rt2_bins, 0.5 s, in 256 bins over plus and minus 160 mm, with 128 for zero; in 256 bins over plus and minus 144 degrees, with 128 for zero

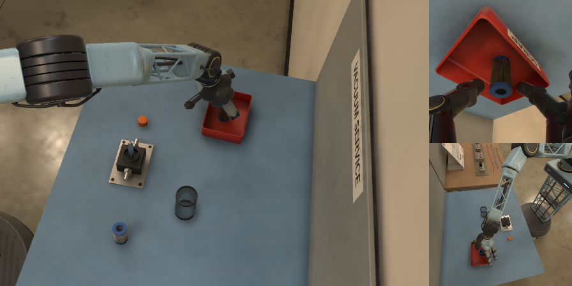R 959 242 892, 37 17 -91, -40 92 1, 51, tips 0 -38 176, 30 110 168, 0 36 178, -30 110 168. Camera 675 -633 2078, 16 52 -84, 98 -15 10

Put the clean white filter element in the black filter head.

0 123 124 149 128 128 126 164 128 128 128 128 134 123 128 128 128 128 134 124
